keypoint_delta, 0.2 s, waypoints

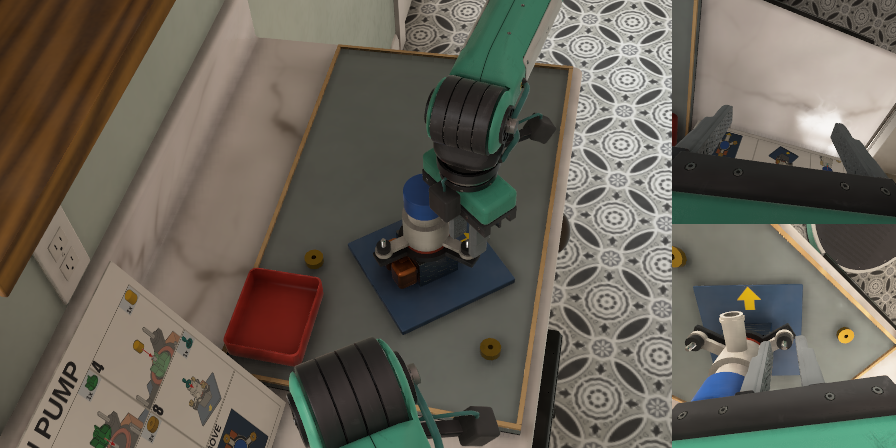R 71 865 650, 1 100 0, 57 0 -82, 26. L -47 770 287, 0 100 0, -11 0 -99, 110. Base. Camera 980, -8 78 62, 99 10 0

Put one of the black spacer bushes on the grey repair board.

R500510500500500501500500501 L500500500500500500500500500 B500500500
